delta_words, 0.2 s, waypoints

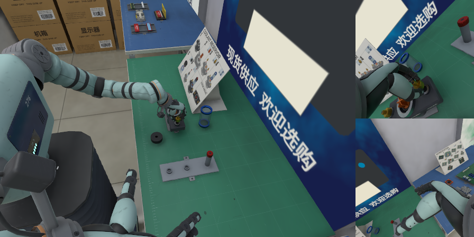R -13 273 108, 27 48 83, 82 33 -46, 81, tips 13 -10 103, 18 89 104, 3 90 105. L 18 699 637, 0 100 1, -92 0 -38, 16, tips 13 -26 104, 20 -55 105, 6 -53 104. Base. Camera 801, 2 74 67, 100 -3 0

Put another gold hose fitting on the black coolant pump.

R near 1 tipaway 0 L left 2 down 7 near 1 cw 1 close 14t501487496i499508498m500504499 B501500500
